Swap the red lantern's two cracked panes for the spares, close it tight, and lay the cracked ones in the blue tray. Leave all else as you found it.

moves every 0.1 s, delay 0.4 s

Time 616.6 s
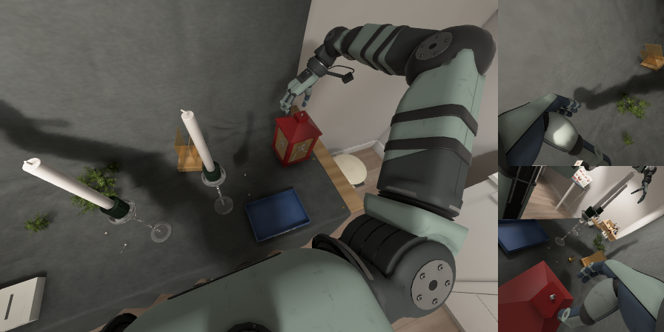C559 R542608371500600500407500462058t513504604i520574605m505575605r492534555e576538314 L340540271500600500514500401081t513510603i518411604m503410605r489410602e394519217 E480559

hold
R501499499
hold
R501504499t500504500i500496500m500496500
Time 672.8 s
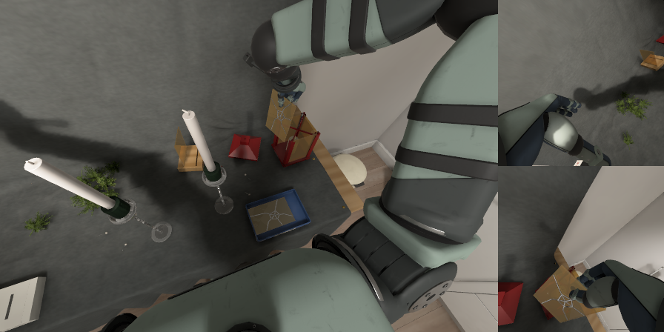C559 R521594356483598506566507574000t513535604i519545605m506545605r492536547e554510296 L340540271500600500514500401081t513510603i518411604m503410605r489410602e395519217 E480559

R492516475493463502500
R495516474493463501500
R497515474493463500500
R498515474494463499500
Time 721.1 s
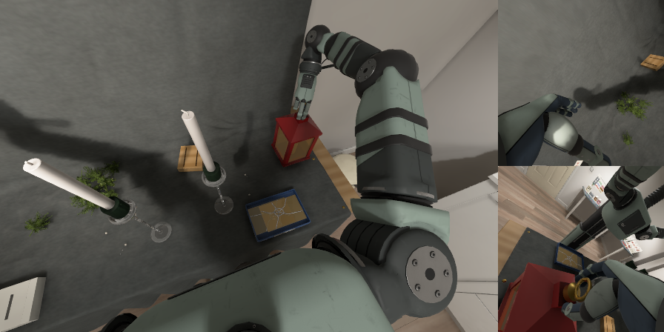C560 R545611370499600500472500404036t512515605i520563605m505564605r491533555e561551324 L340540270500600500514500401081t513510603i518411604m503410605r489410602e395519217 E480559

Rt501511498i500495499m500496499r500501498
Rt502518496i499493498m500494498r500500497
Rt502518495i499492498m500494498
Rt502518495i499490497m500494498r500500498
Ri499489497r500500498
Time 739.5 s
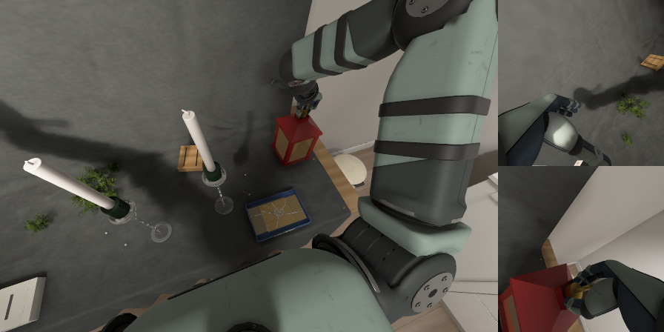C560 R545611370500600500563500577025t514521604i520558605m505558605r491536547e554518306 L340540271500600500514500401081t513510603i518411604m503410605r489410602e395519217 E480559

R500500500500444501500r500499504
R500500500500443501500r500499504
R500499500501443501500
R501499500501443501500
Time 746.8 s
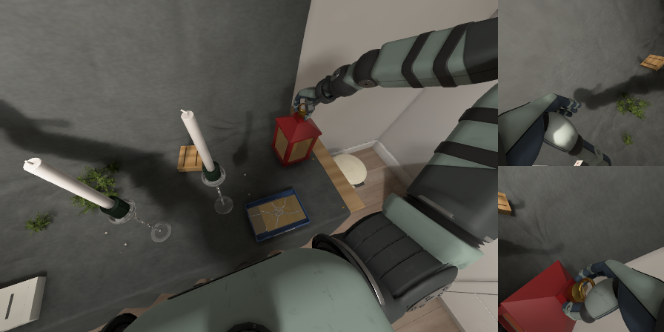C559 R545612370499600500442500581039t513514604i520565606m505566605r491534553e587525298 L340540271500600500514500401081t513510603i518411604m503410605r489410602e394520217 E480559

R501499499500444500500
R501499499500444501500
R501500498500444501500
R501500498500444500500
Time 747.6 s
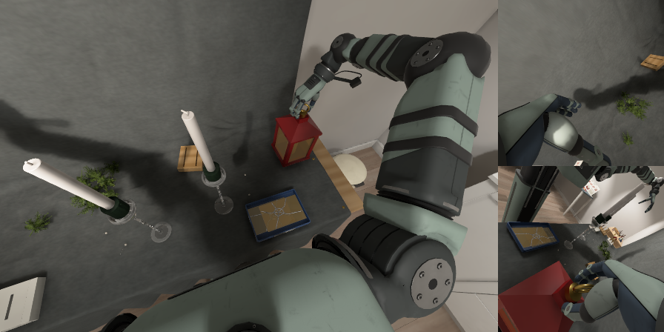C560 R545612370499600501426500433039t513514604i520565606m506565605r491534555e569546320 L340540271500600500514500401081t513510603i518411604m503410605r489410602e394519217 E480559

R502499498500496500500
hold
hold
Rt500501500i500498500m500499500
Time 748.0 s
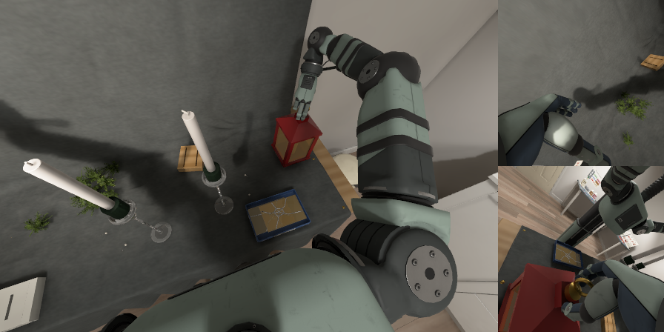C560 R545612370499600500471500404039t513514604i520565606m506565605r491534555e561551324 L340540270500600500514500401081t513510603i518411604m503410605r489410602e395519217 E480559

Rt500505500i500494500m500495500
Rt500508500i500491500m500492500
Rt499511500i500494500m500489500
Rt499506500i500494499m500495500
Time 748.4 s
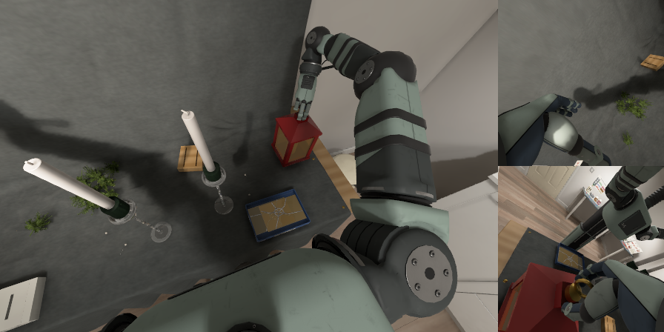C560 R545612370499600500472500404039t513514604i520565606m506565605r491534555e561551324 L340540270500600500514500401081t513510603i518411604m503410605r489410602e394519217 E480559

Rt499500500i500496500m500495500
Rt501504499i500496499m500499499
Rt501511497i499494498m500496498r500500498
R501500499500504500500
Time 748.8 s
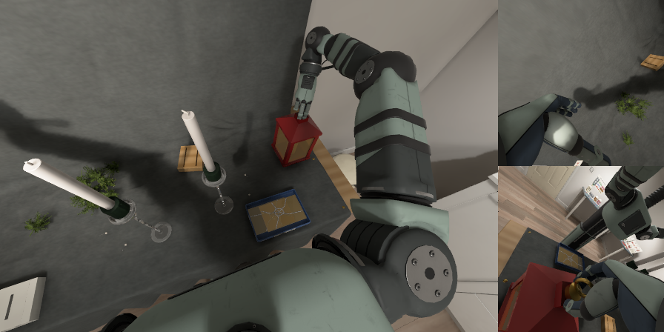C560 R545612370499600500472500404023t513521604i520557606m506556605r491534555e561551324 L340540270500600500514500401081t513510603i518411604m503410605r489410602e395519217 E480559

R501500499500523500500r500500497
R501500498501544500500t502511498i499493499m499496499
R501500498501554500500r500500498
R501500498500556500500r500500498
R501501498499556500500t503512497i499493498m500496499r500500498
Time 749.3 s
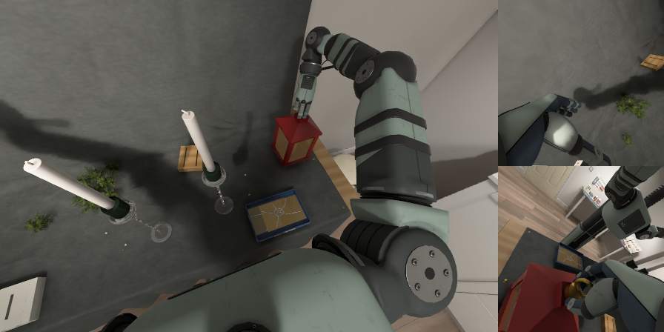C560 R545612370500600500466500406020t512522604i520556605m506555604r491534553e563550323 L340540270500600500514500401081t513510603i518411604m503410605r489410602e395519217 E480559

R500501498499555500500t503514496i499493498m500495499r500500498
R500501498500555500500t504516495i499492497m500495498r500501498
R500501498500556500500t504518495i499492498m500495498r500501498
R500501498500556500500e519483473
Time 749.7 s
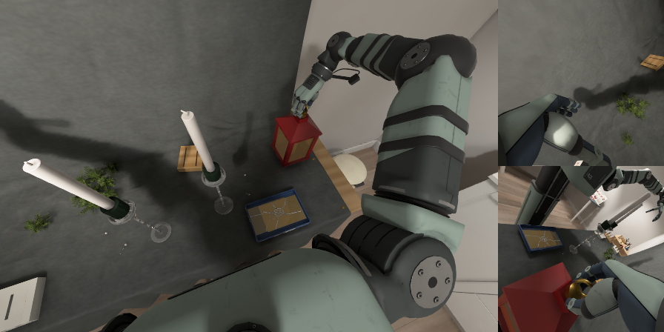C560 R545612370500600501409500459020t511522604i520555606m505554605r491534551e577538314 L340540270500600500514500401081t513510603i518411604m503410605r489410602e394519217 E480559

R500501497500556499500t505517495r500501498
R500501497499556499500
R499501498499556499500
R499501498500556499500
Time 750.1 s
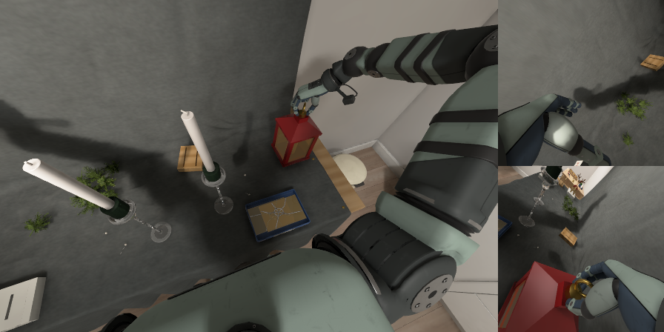C559 R545612371499600500408499540019t511522604i520554605m505554604r491535548e587528301 L340540271500600500514500401081t513510603i518411604m503410605r489410602e394519217 E480559

R500501498500556499500
R500501498500556499500
R499501499500555499500
R499501499500549499500i498490497m500494498r500501500
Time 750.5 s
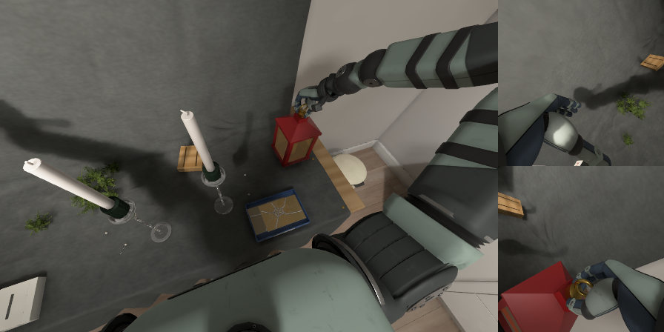C559 R545612370499600500468500595019t511523604i520555606m505554605r491535547e580520298 L340540271500600500514500401081t513510603i518411604m503410605r489410602e394520217 E480559

R499500499500541500500e457510517
R499500500500531500500
R499500500499522500500
R499500500499512500500
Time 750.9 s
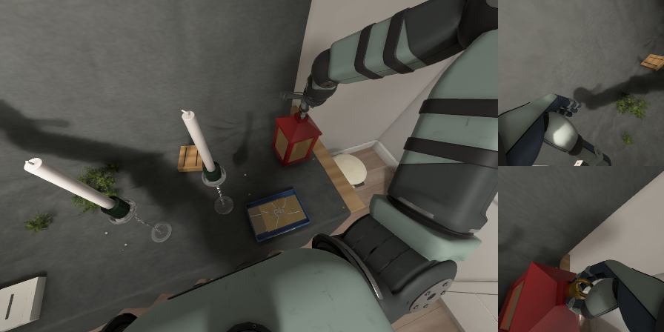C559 R546612370499600501546500589019t512523604i520555606m505554605r491536547e557517305 L340540271500600500514500401081t513510603i518411604m503410605r489410602e395519217 E480559

hold
hold
R500500499t504512497i499493498m500496499
R500500498500498500500t501504499i500497499m500498499
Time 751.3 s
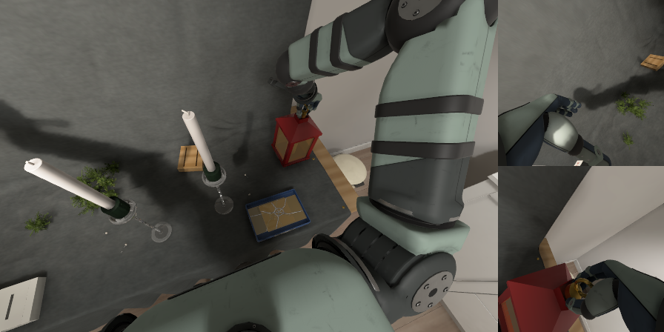C559 R545612370500600501578500562019t512523604i520555606m505554605r491536547e548520308 L340540271500600500514500401081t513510603i518411604m503410605r489410602e395519217 E480559

R500500498500496500500t500499500i500501500m500501500
R501500498499494501500
R501500499499486501500t500499500m500501500
R501500499500475500500t500499500i499500500
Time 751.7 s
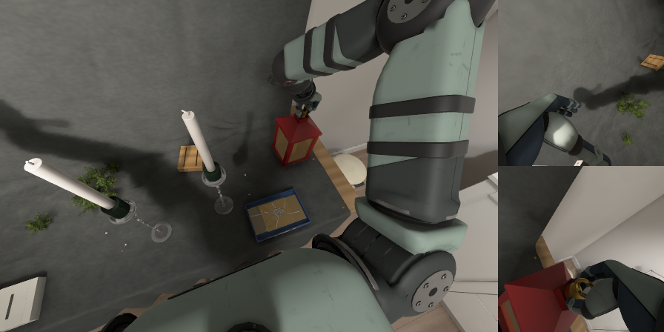C559 R545612370500600501578499562020t512523604i520556606m505555605r491536547e548520308 L340540271500600500514500401081t513510603i518411604m503410605r489410602e395519217 E480559

R501500499500461500500t500497500i500502500m500503500
R501501498500449501500t500493500i500507499m500507500r500499502
R500501498500444501500t500493500i500509499m500510500r500498505
R501501499500444501500i500509499m500507500r500498505e562515485
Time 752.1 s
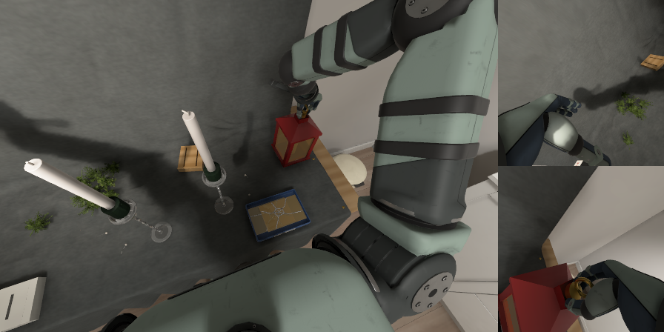C560 R546612370500600500563500577023t512521604i520558606m505557605r491536547e554518306 L340540271500600500514500401081t513510603i518411604m503410605r489410602e395519217 E480559

R501501500500444501500i500503500r500498505
R501501500500443501500i500499500r500499504
R501500500500443500500m500499500
R501499500501444500500i500498500r500500502
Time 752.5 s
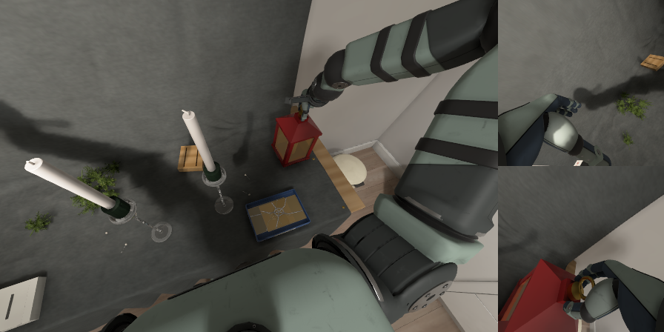C559 R545612370499600500490500600038t512515604i520566605m505565605r491535551e578519299 L340540271500600500514500401081t513510603i518411604m503410605r489410602e395520217 E480559

R501499500501444501500
R502499499500444501500
R502499499500444500500
R501499499500444500500
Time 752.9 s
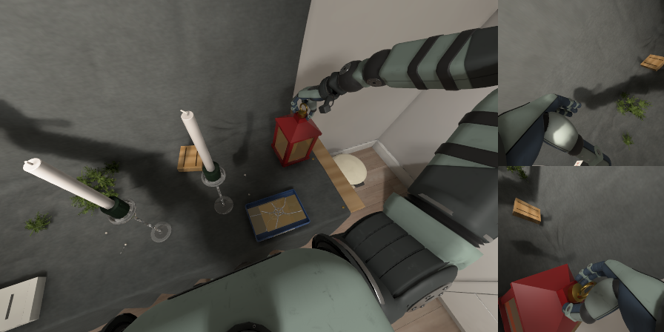C559 R545612370500600500420500559039t512514604i520566605m505565605r491533555e588527300 L340540271500600500514500401081t513510603i518411604m503410605r489410602e394520217 E480559

R500499499500444500500
R500500498500444500500
R501500498499445500500
R501499498499447500500
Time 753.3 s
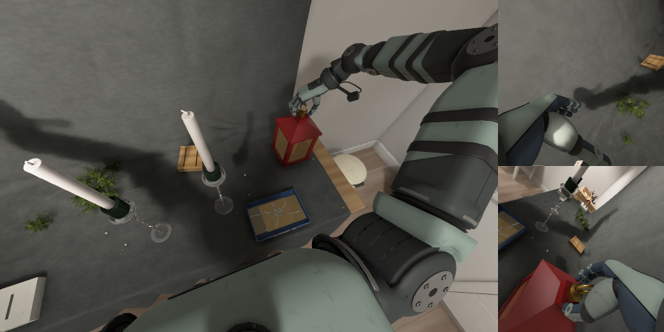C560 R545612370500600501402500480039t512514604i520565605m505565605r491534555e579536312 L340540271500600500514500401081t513510603i518411604m503410605r489410602e394519217 E480559

R501499498500459500500
R501499498500473500500
R501499498500486500500
hold
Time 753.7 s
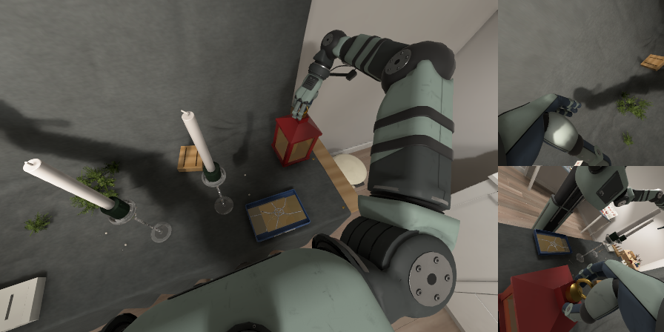C560 R545612370499600500449500414039t512514604i520565605m505565605r491534555e566549322 L340540270500600500514500401081t513510603i518411604m503410605r489410602e395519217 E480559

hold
hold
Rt501501500i500499500m500499500
Rt501505500i500495500m500495500
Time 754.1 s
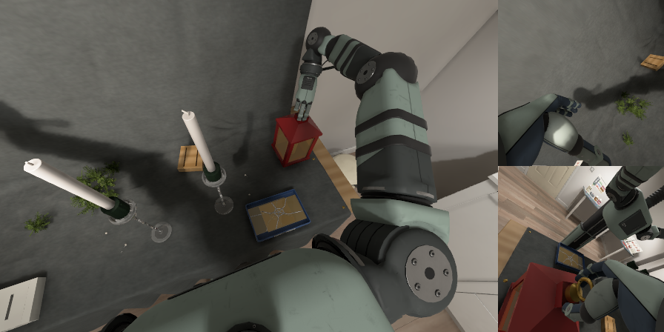C560 R545612370499600500473500404039t512514604i520565605m505565605r491534555e562552324 L340540270500600500514500401081t513510603i518411604m503410605r489410602e395519217 E480559

Rt500508500i500492500m500492500
Rt500511500i500490500m500489500
Rt500510500i500490500m500490500
Rt500501500i500501500m500500499
Rt501508498i499499499m500499498r500501499
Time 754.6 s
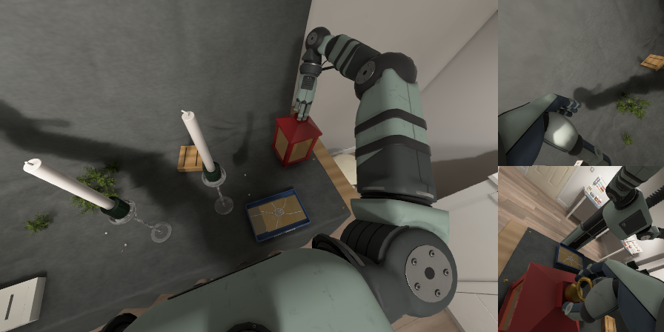C560 R545612370499600500472500404031t513517604i520561605m505561605r491534555e561552324 L340540270500600500514500401081t513510603i518411604m503410605r489410602e395519217 E480559

Rt502518494i499495497m500494496r500500497
R501500498500502500500t502522492i499491497m500492496
R501499498500512500500t502520493m500492497r500500498
R501499497500524500500t502521493i499489498m500489497r500500498
R501500497500538500500t502517495i498491498m500490498r500500498
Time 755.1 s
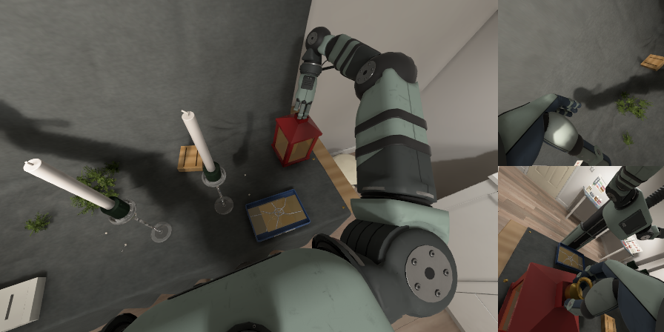C560 R545612370499600501472500404022t513521604i520556605m505556604r491534555e561552324 L340540270500600500514500401081t513510603i518411604m503410605r489410602e395519217 E480559

R501500497500550500500t502515496i499493499m499492498r500500498
R501500497500555500500t502519494i498492498m499491497r500500498
R501501498500556500500t503521493i499491497m499490496r500501498
R500501498499556500500t504523492r500501498e530473470
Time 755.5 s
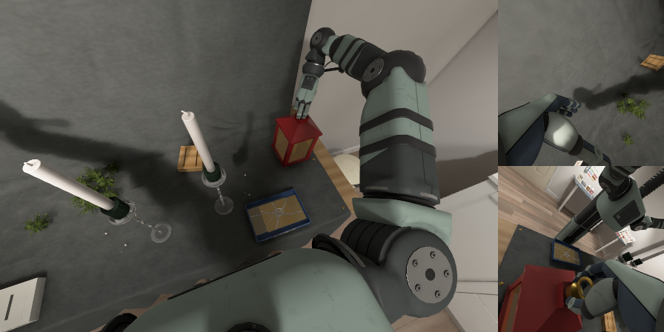C560 R545612370499600501449500414019t512523604i520555605m506555604r491534552e568548321 L340540270500600500514500401081t513510603i518411604m503410605r489410602e395519216 E480559

R500501498499556500500r500501498
R500501498500556499500
R501501498500556499500
R501501498500556500500r500501499
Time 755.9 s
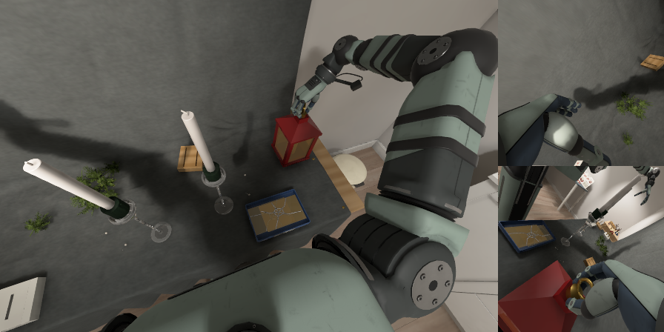C560 R545612370499600501402499478019t511522604i520554605m505555605r491534549e580535310 L340540270500600500514500401081t513510603i518411604m503410605r489410602e394520217 E480559

R501501498499556500500
R501501498499556499500e484483496
R501501498500554499500
R501501498500546499500
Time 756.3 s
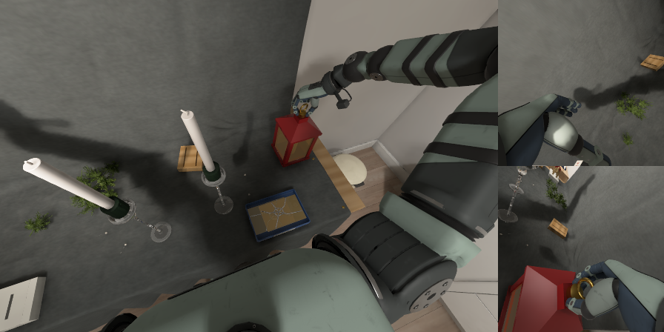C559 R545612370499600500418499558019t511523604i520554605m505555605r491535548e588526299 L340540271500600500514500401081t513510603i518411604m503410605r489410602e394520217 E480559

R501501498500536499500
R501501498500532499500
R502501498499531500500
R502501498499531500500t504520493i498489497m500488496
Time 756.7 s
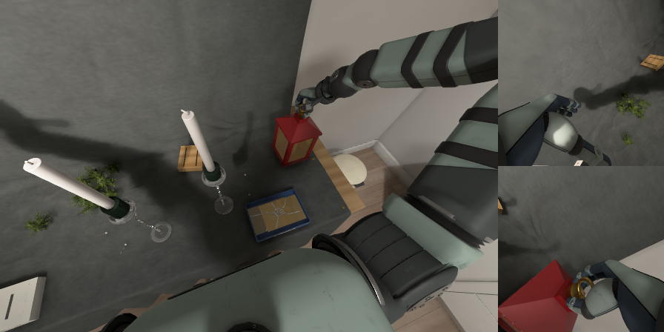C559 R545612370499600501484499599019t512524604i521555605m505556605r491536547e578519299 L340540271500600500514500401081t513510603i518411604m503410605r489410602e394520217 E480559

R502500498499531500500
R501500498499531500500
R501500498500530500500
R501500498500526499500
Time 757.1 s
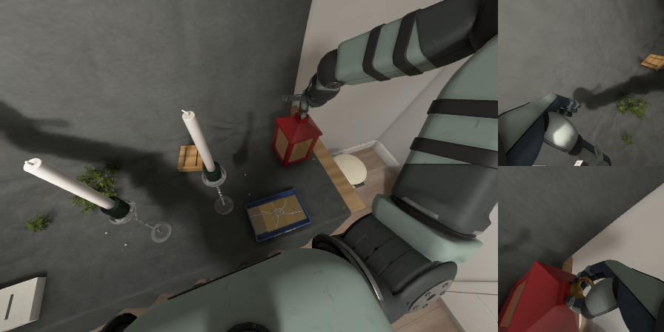C560 R545612370499600501531500595019t513524604i521555605m505556605r491536547e564517303 L340540271500600500514500401081t513510603i518411604m503410605r489410602e395519217 E480559

R501500498499521500500t500521492
R501500498499512500500
R501500498500504500500
hold
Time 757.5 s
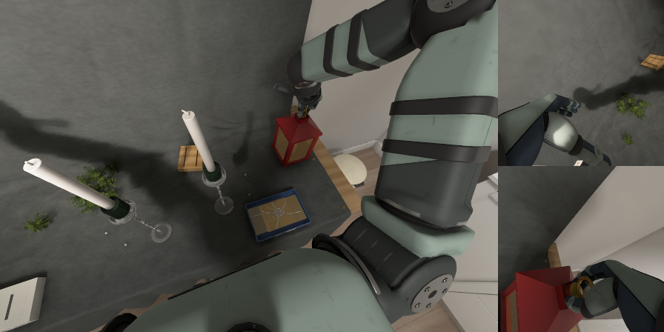C560 R545612369499600501569500572019t515523604i521555605m505555605r491536547e551518306 L340540270500600500514500401081t513510603i518411604m503410605r489410602e395519217 E480559

hold
R501500499499499500500t500516495i498492497m500492497
R501500500499498500500t500505499i499497499m500497499
R501500499499496501500t500499500i500501500m500501500
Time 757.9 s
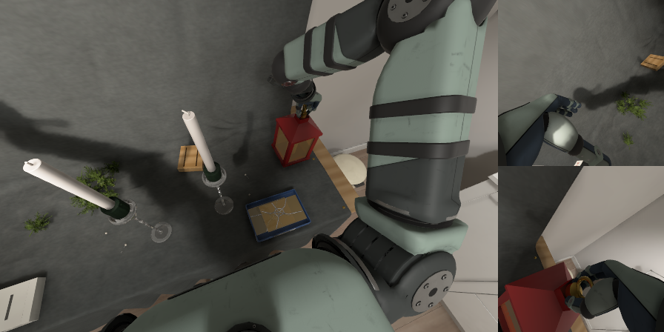C560 R545612369500600501579499561019t514524604i521555605m505555605r491536547e548520308 L340540270500600500514500401081t513510603i518411604m503410605r489410602e395519216 E480559

R501499499500493501500
R501500499500485501500i500501500m500501500
R501500499500475500500t500499500
R501500499500461500500t500498500i500503500m500503500e540494489
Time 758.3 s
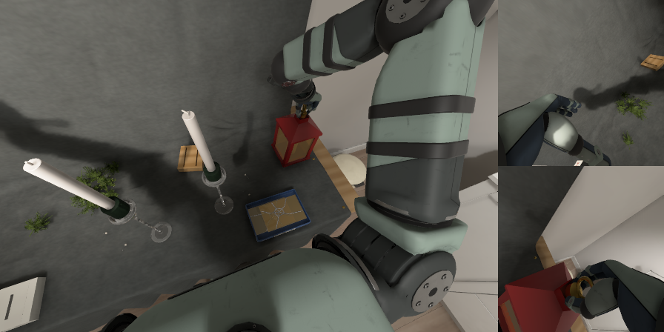C560 R545612370500600500578500562021t514522604i520556605m505556605r491536547e548520308 L340540270500600500514500401081t513510603i518411604m503410605r489410602e395519217 E480559

R501500499500450501500t499493500i500506500m500507500r500499502
R501501499500445501500t499493500i500508500m500509500r500498505
R501501499500444501500i499506500m500509500r500498506
R501501499500443501500t499497500i499502500m500507500r500499505
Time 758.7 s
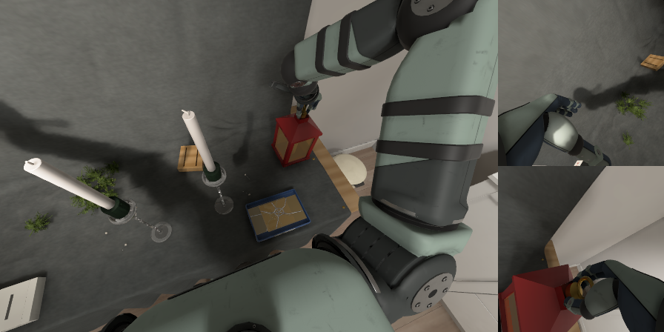C560 R545612370500600500557500582024t514521604i521558605m505558605r491536547e559517304 L340540271500600500514500401081t513510603i518411604m503410605r489410602e395519217 E480559

R501501500500443501500m500505500r500500504
R501500501500443501500m500499500
R501499500501443500500m500497500
R501499499501444500500m500496500
